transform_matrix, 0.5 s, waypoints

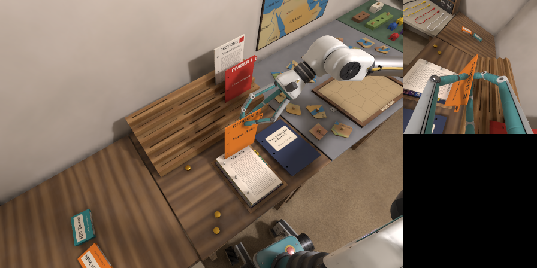R 481 17 1008, 5 79 -61, 100 1 10, 8, tips 0 -11 200, 9 5 200, -9 5 199. Base. Camera 125 276 1607, 52 -15 -84, -41 -91 -9
matrix: -0.081 0.995 0.052 0.481 0.611 0.008 0.792 0.017 0.787 0.096 -0.609 1.008; gripper: 0.008; thumb: 0.000 -0.011 0.200; index: 0.009 0.005 0.200; middle: -0.009 0.005 0.199
base: 0.000 0.000 0.000

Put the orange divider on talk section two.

matrix: -0.043 0.999 -0.021 0.482 0.038 0.023 0.999 0.003 0.998 0.042 -0.039 0.926; thumb: 0.000 -0.010 0.200; middle: -0.008 0.005 0.199
